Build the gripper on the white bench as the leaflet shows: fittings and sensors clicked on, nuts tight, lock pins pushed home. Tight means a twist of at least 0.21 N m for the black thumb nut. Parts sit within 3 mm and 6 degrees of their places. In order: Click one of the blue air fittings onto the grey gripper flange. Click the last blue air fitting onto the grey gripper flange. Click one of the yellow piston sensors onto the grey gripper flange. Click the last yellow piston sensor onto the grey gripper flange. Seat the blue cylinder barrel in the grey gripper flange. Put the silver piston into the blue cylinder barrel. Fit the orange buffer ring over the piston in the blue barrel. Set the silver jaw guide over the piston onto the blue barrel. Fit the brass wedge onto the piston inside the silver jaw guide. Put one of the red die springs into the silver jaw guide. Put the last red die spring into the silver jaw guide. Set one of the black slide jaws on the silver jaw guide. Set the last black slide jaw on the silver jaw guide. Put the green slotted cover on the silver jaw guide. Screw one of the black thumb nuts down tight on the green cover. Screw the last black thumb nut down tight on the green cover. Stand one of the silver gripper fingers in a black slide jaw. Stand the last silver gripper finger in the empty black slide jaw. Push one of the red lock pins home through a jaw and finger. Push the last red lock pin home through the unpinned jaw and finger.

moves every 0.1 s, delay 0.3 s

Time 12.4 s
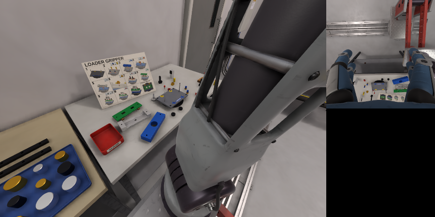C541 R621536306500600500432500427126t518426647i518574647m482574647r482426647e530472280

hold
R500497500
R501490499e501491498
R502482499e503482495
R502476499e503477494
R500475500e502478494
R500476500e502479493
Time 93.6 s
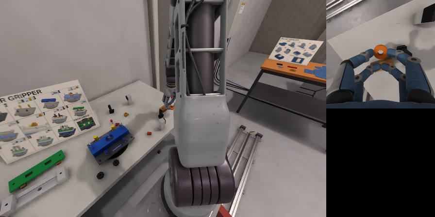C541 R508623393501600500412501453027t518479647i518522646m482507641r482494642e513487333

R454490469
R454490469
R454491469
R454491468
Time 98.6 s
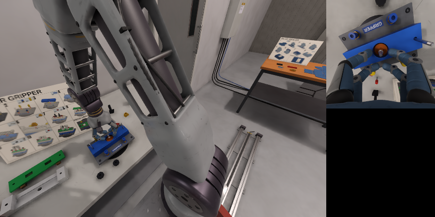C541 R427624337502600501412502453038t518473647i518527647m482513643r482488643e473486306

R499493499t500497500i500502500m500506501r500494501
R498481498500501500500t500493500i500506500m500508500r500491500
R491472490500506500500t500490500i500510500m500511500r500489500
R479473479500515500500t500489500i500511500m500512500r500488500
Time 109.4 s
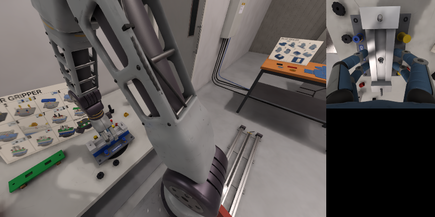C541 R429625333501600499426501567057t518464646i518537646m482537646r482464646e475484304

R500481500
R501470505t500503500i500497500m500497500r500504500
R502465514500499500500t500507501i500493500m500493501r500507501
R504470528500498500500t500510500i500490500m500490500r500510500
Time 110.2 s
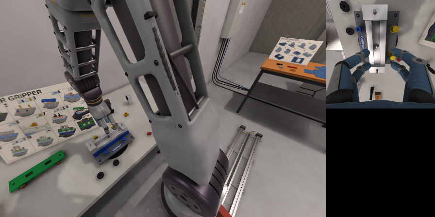C541 R430610341500600499425501566046t518470646i518532647m482532646r482469647e483480302

R506519552501496499500t500502501i500498501m500498501r500501501
R506521551501497500500t500507499i500489498m500490498r500510498
R506522551501497500500t500499501i500501501m500501501r500498501
R506523549501497500500m500502501r500497501
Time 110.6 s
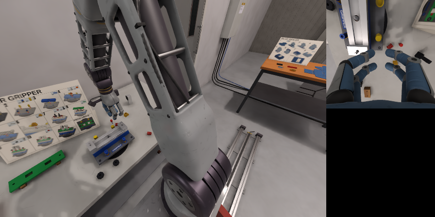C541 R432613364500600499421501562025t518479645i518520645m482520644r482481644e481485313

R505524547501497500500
R504525538
R503527524501499500500
R501522511500499500500
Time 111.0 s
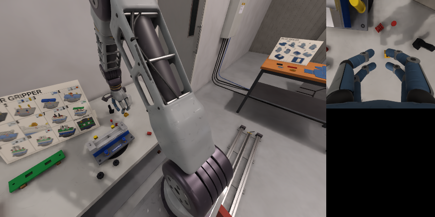C541 R434623384501600499419501558027t518478646i518521646m482521646r482479646e477494329

R500512503
hold
hold
hold
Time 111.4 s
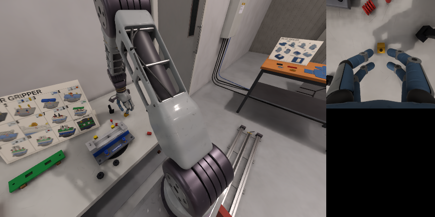C541 R435632393501600499417501556030t518477646i518523646m482523646r482477646e475503339

hold
R501508501
R501516501501499500500
R501517501
R500510500
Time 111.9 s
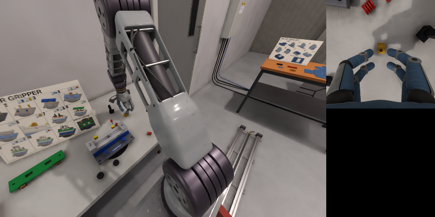C541 R435633393501600499417501556030t518477646i518523646m482523646r482477646e474503339

R500506500
R500502500
hold
Rt500501500i500499500m500499500r500501500
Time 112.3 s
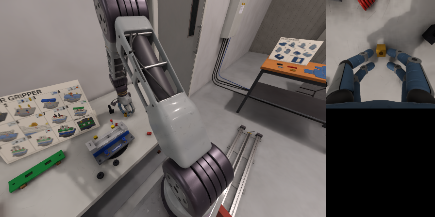C541 R436639394501600500417501556030t518477646i518523646m482523646r482477646e473506341

Rt500505500i500496500m500496500r500505500
hold
Rt500505500i500496500m500496500r500505500
Rt500505500i500496500m500496500r500505500
Rt500504500i500495500m500496500r500505500
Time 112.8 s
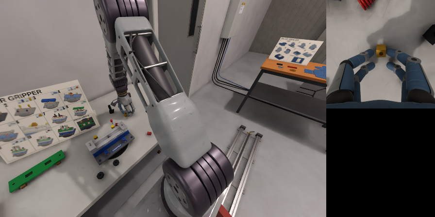C541 R436639394501600500417500556026t518479646i518521646m482521646r482479646e473507341

Rt500504500m500496500r500505500
Rt500499500i500501500m500496500r500505500
Rm500496500r500505500
Rm500496500
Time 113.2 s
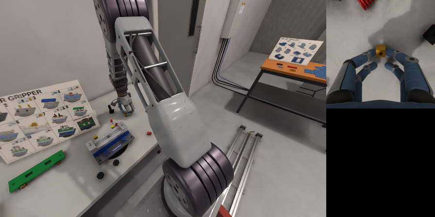C541 R436639394501600500417500556018t518484647i518518647m482517646r482485647e473507341

Rt500503499i500496499m500498499r500502499
Rt500509497i500488496m500492496r500509496
Rt500514495i500481493m500485493r500515492
Rt500514494i500479491m500484492r500516491
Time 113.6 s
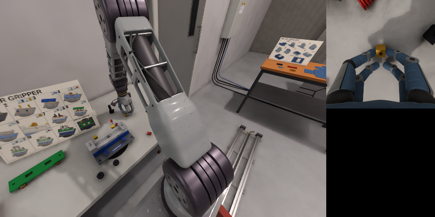C541 R436639394501600500417500556020t518483647i518519647m482512646r482489647e473507341

Rt500514494m500487494r500513493
Rr500512494
hold
hold
R500487498
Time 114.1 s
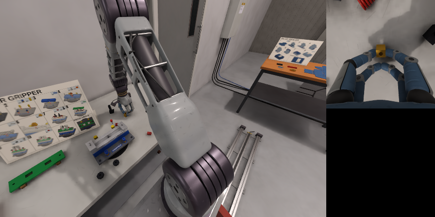C541 R436639394501600500417500556015t518485646i518517646m482507643r482495643e473507341

R499474492499501500500
R498467477498502499500
R496470463498503497500
R496472454498503497500
R496475452497504497500
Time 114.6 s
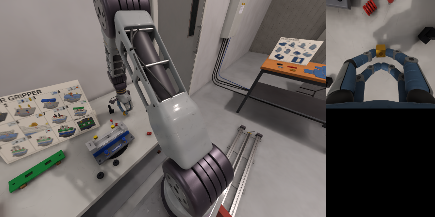C541 R435632391501600500418501557015t518485646i518517646m482507643r482495643e474503339

R496475451497504497500
R495476451497504497500
R495478450497504497500
R495481449497504496500
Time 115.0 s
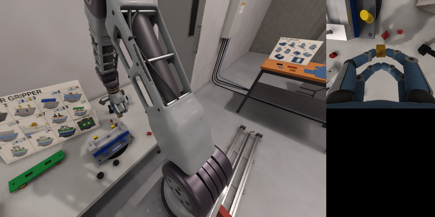C541 R434621372505600496421506561015t518485646i518517646m482507643r482495643e476493326

R495484448497504496500
R496490450497503497500
R497503463497503498500
R498514478
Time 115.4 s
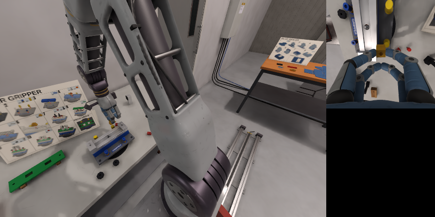C541 R432612351510599493425512565015t518485646i518517646m482507643r482495643e479485312

R498514491498501499500
R499506496
hold
hold
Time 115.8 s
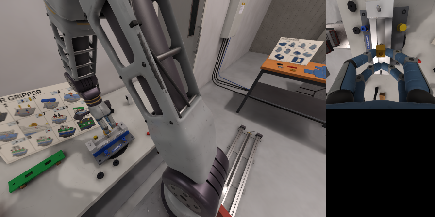C541 R431614337512599490427516567015t518485646i518517646m482507643r482495643e478483306

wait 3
R500502500
R500504500501500500500
R501506500
R501506500
